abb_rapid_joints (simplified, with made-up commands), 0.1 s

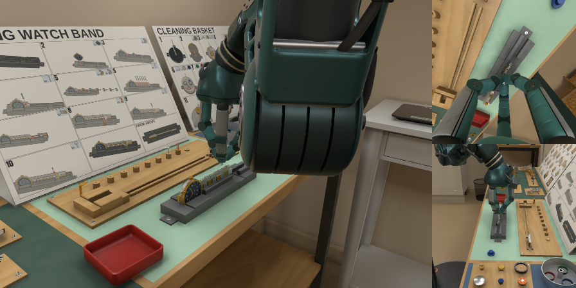R joints 76 7 109 32 -91 132, 225 -341 71, 0 0 -100, -94 35 0, 0, tips 0 -7 153, 6 4 153, -8 5 152. Torso joints 779. Base. Camera 88 206 295, 25 -90 -35, -96 -28 3
MoveAbsJ [76.1,7.0,109.0,32.1,-90.8,132.2], v10, fine, tool0;
g_MoveTo 0.0;
Set_thumb [0.0,-7.1,152.8];
Set_index [6.2,3.6,152.7];
Set_middle [-8.3,4.8,152.2];
Set_torso [778.7];
Set_base [0.0,0.0,0.0];

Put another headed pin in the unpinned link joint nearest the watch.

MoveAbsJ [76.2,7.4,107.7,32.2,-90.1,131.6], v60, fine, tool0;
Set_thumb [0.0,-5.1,152.4];
Set_index [3.1,2.3,151.0];
Set_middle [-6.2,3.5,151.2];
